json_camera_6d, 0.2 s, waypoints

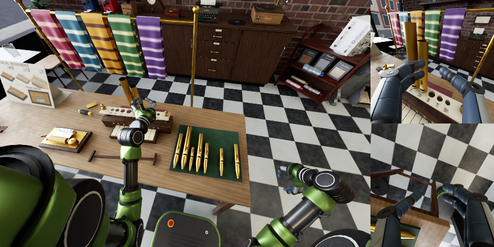R 470 278 671, 9 59 80, 24 77 -59, 39, tips 0 -29 145, 12 28 146, -12 27 146. L -214 -114 707, -33 -67 67, 94 -24 23, 27, tips 0 23 144, 12 -22 146, -12 -22 146. Base. Head 11 52. Camera 770, 0 -62 -79
{"right": {"position": [0.470, 0.278, 0.671], "rotation": [0.967, -0.245, 0.073, 0.240, 0.771, -0.590], "gripper": 0.039, "thumb": [0.000, -0.029, 0.145], "index": [0.012, 0.028, 0.146], "middle": [-0.012, 0.027, 0.146]}, "left": {"position": [-0.214, -0.114, 0.707], "rotation": [-0.007, -0.707, -0.707, 0.944, -0.238, 0.229], "gripper": 0.027, "thumb": [0.000, 0.023, 0.144], "index": [0.012, -0.022, 0.146], "middle": [-0.012, -0.022, 0.146]}, "base": [0.000, 0.000, 0.000], "head": [0.201, 0.902]}

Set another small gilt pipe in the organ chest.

{"right": {"position": [0.470, 0.278, 0.671], "rotation": [0.967, -0.245, 0.073, 0.240, 0.771, -0.590], "gripper": 0.039, "thumb": [0.000, -0.029, 0.145], "index": [0.012, 0.027, 0.146], "middle": [-0.012, 0.027, 0.146]}, "left": {"position": [-0.157, -0.081, 0.716], "rotation": [-0.017, -0.833, -0.553, 0.961, -0.167, 0.222], "gripper": 0.023, "thumb": [0.000, 0.020, 0.144], "index": [0.012, -0.019, 0.146], "middle": [-0.012, -0.019, 0.146]}, "base": [0.000, 0.000, 0.000], "head": [0.201, 0.902]}
